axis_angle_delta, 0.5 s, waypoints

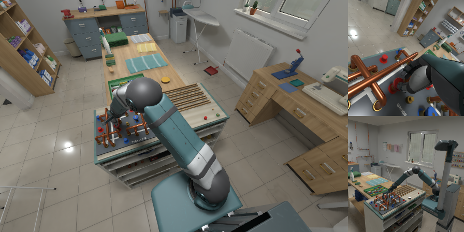R 611 330 100, -4 12 -99, 95 33 0, 21, tips 16 29 125, 24 65 126, 7 65 125. Base. Head -21 51. Camera 11 146 792, 58 -22 -78, -35 -94 0

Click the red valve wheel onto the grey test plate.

position: 0.9 0.2 -0.3; rotation: 0.52 0.24 -0.82 4.9; gripper: 0.5; thumb: 0.0 0.8 -0.3; index: -0.1 -0.4 -0.2; middle: -0.1 -0.4 -0.2
base: 0.0 0.0 0.0
